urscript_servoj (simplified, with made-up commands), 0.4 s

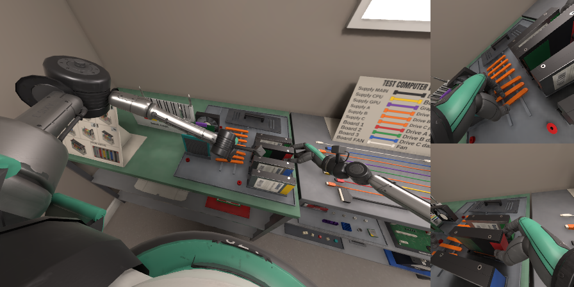R joints 40 61 -67 95 110 -16 12, 497 -159 69, -2 77 -64, 100 1 -1, 20, tips 15 27 125, 24 61 126, 7 62 125, -10 43 56, -22 41 51. L joints 90 34 -117 115 36 -68 102, 433 63 70, -1 1 -100, -100 -3 1, 9, tips 15 -30 124, 15 -63 125, 6 -44 74, -10 -40 66, -22 -39 60. Torso joints 360. Base. Head 17 49. Camera 87 22 563, 61 19 -77, 28 -96 -1
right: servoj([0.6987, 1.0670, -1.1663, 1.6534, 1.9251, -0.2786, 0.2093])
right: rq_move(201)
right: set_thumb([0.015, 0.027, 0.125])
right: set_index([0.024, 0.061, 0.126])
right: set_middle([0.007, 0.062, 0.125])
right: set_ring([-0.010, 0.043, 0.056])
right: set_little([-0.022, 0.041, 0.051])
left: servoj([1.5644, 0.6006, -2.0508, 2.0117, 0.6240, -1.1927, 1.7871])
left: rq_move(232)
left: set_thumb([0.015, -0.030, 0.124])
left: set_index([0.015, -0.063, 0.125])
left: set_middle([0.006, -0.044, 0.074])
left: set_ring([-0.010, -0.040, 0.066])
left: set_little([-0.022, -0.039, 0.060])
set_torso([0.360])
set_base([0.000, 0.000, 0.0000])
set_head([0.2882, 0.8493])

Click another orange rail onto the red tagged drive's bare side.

right: servoj([0.7071, 1.0684, -1.1727, 1.6545, 1.9159, -0.2821, 0.2213])
right: rq_move(241)
right: set_thumb([0.019, 0.054, 0.115])
right: set_index([0.021, 0.046, 0.120])
right: set_middle([0.006, 0.051, 0.119])
right: set_ring([-0.010, 0.042, 0.056])
right: set_little([-0.021, 0.041, 0.052])
left: servoj([1.5296, 0.5855, -2.0737, 1.9770, 0.5766, -1.1663, 1.8133])
left: set_middle([0.006, -0.043, 0.074])
left: set_little([-0.021, -0.039, 0.060])
set_torso([0.359])
set_base([0.000, 0.000, -0.0004])
set_head([0.2874, 0.8468])
